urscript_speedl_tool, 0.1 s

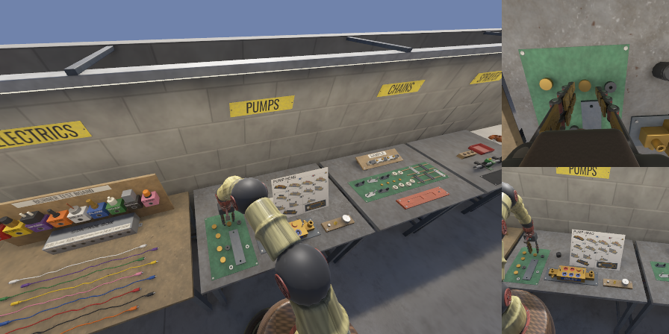R -139 994 541, 1 100 0, 96 -1 29, 44. Base. Camera 1057, 0 69 72, 100 0 0

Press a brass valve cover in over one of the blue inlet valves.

speedl(in_tool([-0.002, 0.005, 0.028, 0.00, 0.00, 0.00]), a=5)
rq_move(170)
set_base([0.000, 0.000, 0.00])
